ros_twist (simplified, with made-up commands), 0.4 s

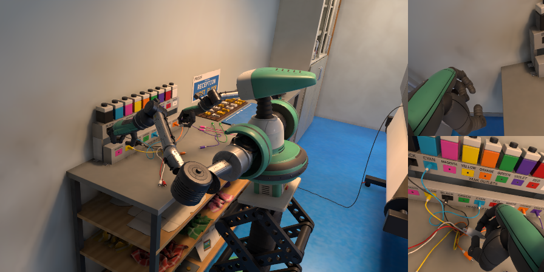R 493 -117 153, 11 40 -91, 96 -27 0, 0, tips 18 37 105, 18 58 107, 7 45 62, -10 43 55, -22 42 50. L 489 339 224, 24 -12 -96, -89 -41 -17, 13, tips 17 -27 107, 17 -67 108, 6 -44 74, -10 -40 66, -21 -39 60. Base. Camera -269 1195 756, 40 -83 -39, -88 -47 9

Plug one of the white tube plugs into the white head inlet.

right_twist: {linear: {x: 0.049, y: -0.237, z: 0.000}, angular: {x: 0.01, y: -0.01, z: -0.95}}
right_gripper: {position: 0.000}
right_thumb: {thumb_x: 0.000, thumb_y: 0.000, thumb_z: 0.000}
right_index: {index_x: 0.000, index_y: 0.000, index_z: 0.000}
right_middle: {middle_x: 0.000, middle_y: 0.000, middle_z: 0.000}
right_ring: {ring_x: 0.000, ring_y: 0.000, ring_z: 0.000}
right_little: {little_x: 0.000, little_y: 0.000, little_z: 0.000}
left_twist: {linear: {x: 0.000, y: 0.000, z: 0.000}, angular: {x: 0.00, y: 0.00, z: 0.00}}
left_gripper: {position: 0.013}
left_thumb: {thumb_x: 0.000, thumb_y: 0.000, thumb_z: 0.000}
left_index: {index_x: 0.000, index_y: 0.000, index_z: 0.000}
left_middle: {middle_x: 0.000, middle_y: 0.000, middle_z: 0.000}
left_ring: {ring_x: 0.000, ring_y: 0.000, ring_z: 0.000}
left_little: {little_x: 0.000, little_y: 0.000, little_z: 0.000}
cmd_vel: {linear: {x: 0.000, y: 0.000}, angular: {z: 0.000}}
